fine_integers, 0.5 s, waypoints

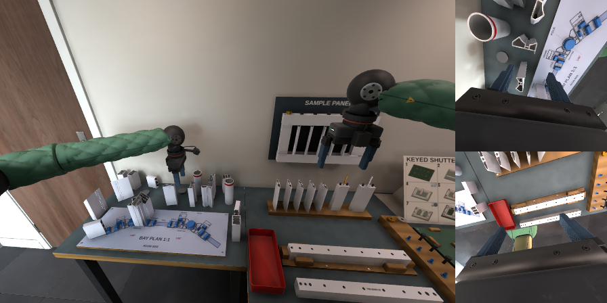R 596 -301 373, 0 0 -100, 0 -100 0, 110. L 752 266 173, 0 0 -100, -100 -4 0, 67. Base. Camera 154 6 632, 89 6 -46, 7 -100 0
59575,-30137,37282,31397,0,-30,11000,75233,26579,17326,22699,-21706,-26,6655,0,0,0

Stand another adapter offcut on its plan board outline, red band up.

59548,-30175,37307,31392,3,-48,11000,77741,22821,15765,22724,-21714,8,6655,13,-6,0
